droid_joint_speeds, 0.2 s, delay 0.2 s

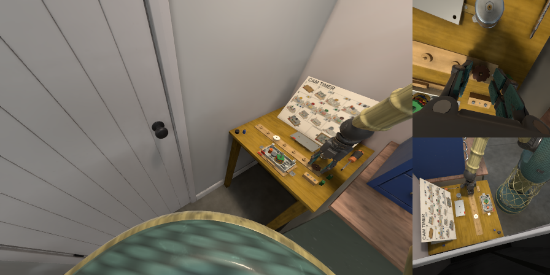R joints 146 19 -17 118 -13 -24 36, 593 -463 843, 0 0 -100, -75 -66 0, 47. Torso joints 564. Camera 129 13 1414, 69 12 -72, 17 -98 0

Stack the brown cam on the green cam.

[-0.01, 0.00, 0.00, 0.00, 0.00, 0.01, 0.00, 0.58, 0.000]
